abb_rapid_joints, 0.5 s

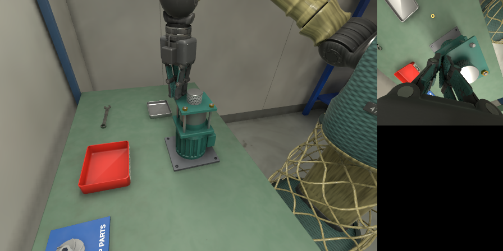R joints 138 50 41 112 -65 -73 14, 675 -302 984, 0 0 -100, -52 86 0, 8. Torso joints 549. Camera 869 151 1234, -37 -70 -61, -90 43 5
MoveAbsJ [138.4,49.9,41.0,111.8,-65.3,-73.2,13.8], vmax, fine, tool0;
g_MoveTo 7.9;
Set_torso [549.3];

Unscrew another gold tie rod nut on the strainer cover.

MoveAbsJ [133.6,53.1,48.1,112.0,-68.7,-77.2,-45.1], vmax, fine, tool0;
g_MoveTo 0.1;
